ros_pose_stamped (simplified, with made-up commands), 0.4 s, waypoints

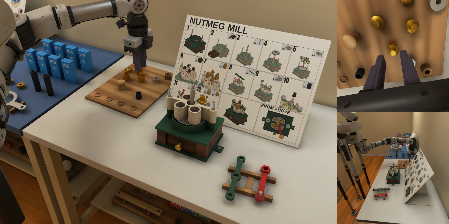R 826 -107 77, 0 0 -100, 99 -17 0, 26. Base. Camera -114 -543 645, 75 27 -60, 33 -95 -1
pose: {position: {x: 0.8258, y: -0.1073, z: 0.0770}, orientation: {x: 0.765, y: 0.644, z: -0.001, w: 0.000}}
gripper: {position: 0.0257}
base: {forward: 0.0000, left: 0.0000, turn_left: 0.000}

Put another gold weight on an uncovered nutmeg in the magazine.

pose: {position: {x: 0.8256, y: -0.1082, z: 0.0470}, orientation: {x: 0.765, y: 0.644, z: -0.002, w: 0.000}}
base: {forward: -0.0001, left: 0.0000, turn_left: 0.000}
